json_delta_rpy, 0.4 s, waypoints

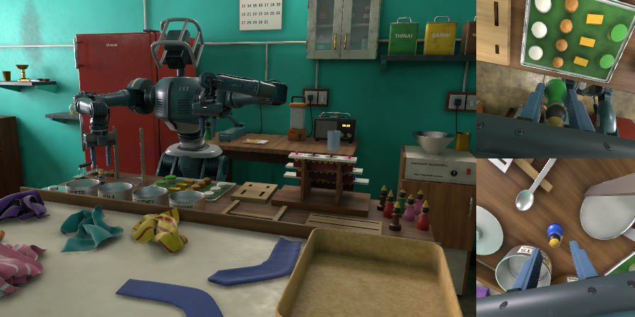R 545 -86 100, 1 -1 -100, -80 60 -1, 44. L 361 287 213, 0 0 -100, 0 -100 0, 34. Base. Camera 1822 944 475, -92 -33 -22, -34 94 1

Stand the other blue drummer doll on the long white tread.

{"right": {"position": {"x": -2.8, "y": -3.4, "z": -77.0}, "rotation": {"roll": 0.0, "pitch": 0.0, "yaw": 0.8}}, "left": {"position": {"x": 0.2, "y": -0.2, "z": 0.1}, "grip": 0.01}, "base": {"forward": 0.0, "left": -0.2, "turn_left": 0.0}}
